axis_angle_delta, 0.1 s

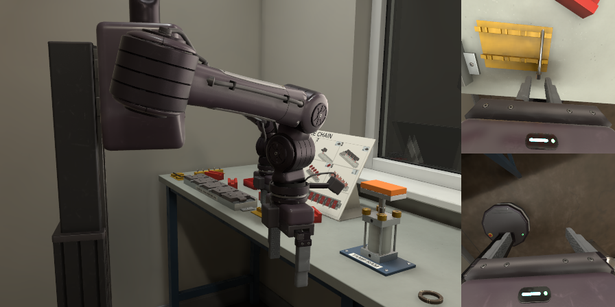R 283 -369 138, -1 0 -100, 7 -100 0, 110. L 432 240 45, 0 0 -100, 29 -96 0, 26. Base. Camera 31 -1068 471, 20 96 -17, 98 -21 0

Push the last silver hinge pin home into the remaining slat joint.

left position: 0.0 -0.1 -1.2; rotation: -0.27 -0.91 -0.33 0.1
